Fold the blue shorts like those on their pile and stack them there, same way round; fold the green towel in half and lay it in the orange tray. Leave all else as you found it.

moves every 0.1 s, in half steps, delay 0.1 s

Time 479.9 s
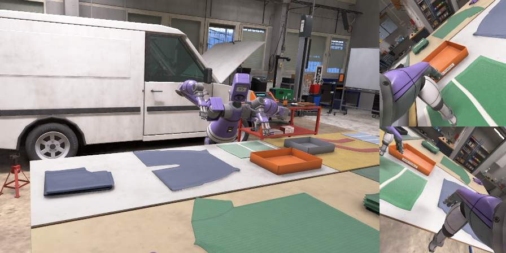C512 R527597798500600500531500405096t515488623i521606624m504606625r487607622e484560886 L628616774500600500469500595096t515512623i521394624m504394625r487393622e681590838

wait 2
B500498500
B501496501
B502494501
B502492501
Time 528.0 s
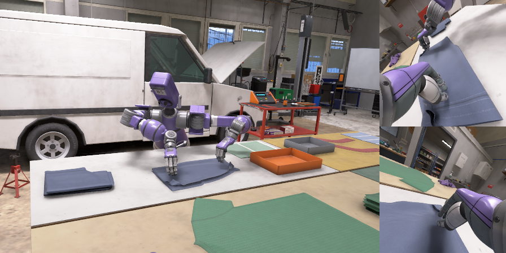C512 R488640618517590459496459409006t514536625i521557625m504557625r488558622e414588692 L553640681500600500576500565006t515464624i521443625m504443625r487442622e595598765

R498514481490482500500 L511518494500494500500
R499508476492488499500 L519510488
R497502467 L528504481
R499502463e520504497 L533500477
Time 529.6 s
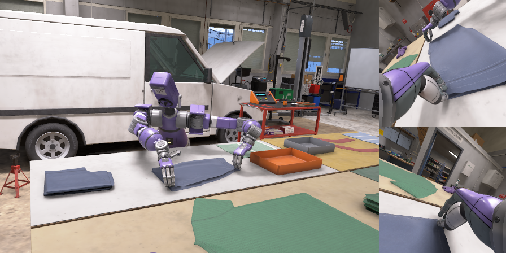C512 R486643589523587456507453412006t514536625i521557625m504557625r488558622e429599691 L576643667500600500574500568006t515464624i521443625m504443625r487442622e594600754

R496468485 L520464493
R500450503 L509448498
R502444516e466478495 L500446500
R501460514e469492496 L497464500
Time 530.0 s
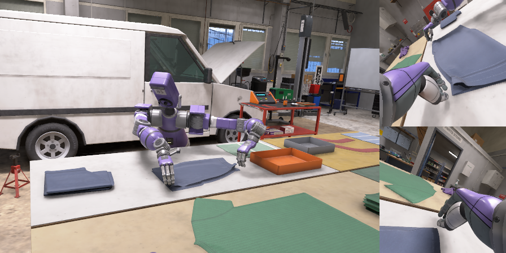C512 R486637586523587456507453412006t514536625i521557625m504557625r488558622e432600692 L581637665500600500574500568006t515464624i521443625m504443625r487442622e593600751

Re489498498 L497488500e500492500
hold
hold
hold
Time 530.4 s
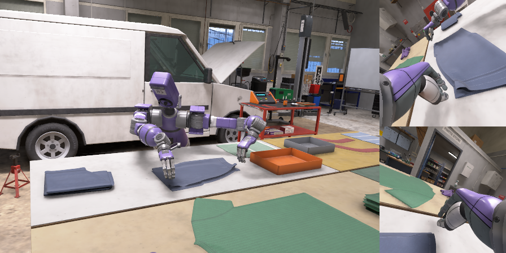C512 R486632588523587455507453412006t514536625i521557625m504557625r488558622e428599691 L580632665500600500574500568006t515464624i521443625m504443625r487442622e593599750

L500500500
R499498506503504500500t501495500i500505500m500505500r500505500 L498498497t500505500i500494500m500494500r500494500
R497496520506510501500t501490500i500511500m500511500r500510500 L490498493500504500500t500511500i500488500m500488500r500490500
R497492532508516501500t500485500i500516500m500515500r500515500 L482496486t500516500i500484500m500484500r501489500
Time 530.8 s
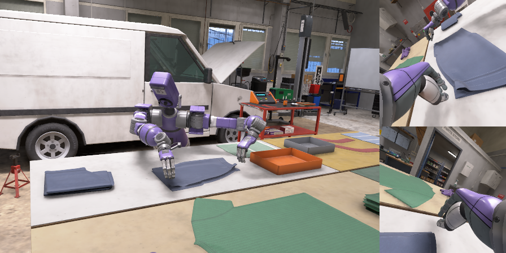C512 R486631589522587456505454411010t515534625i521559625m504559625r488560622e428598691 L580632665500600500574500568011t515466624i521441625m504440625r487440622e593599750

R496492538510518500500t500483500i500518500m500516500r500517500 L477496483500504500500t500518500i500482500m500483500r500487500
R500492546512518499500t500482500i500518500m500518500r500513500 L474494479500506500500t500518500i500482500m500482500r500484500
R499492551512518499500t500481500i500518500m500518500r500518500 L470494477500506500500t500518500i500482500m500482500r500480500
R501490557510518500500t500485500i500514500m500515500r500516500 L464494472500504500500t500514500i500487500m500486500r500484500
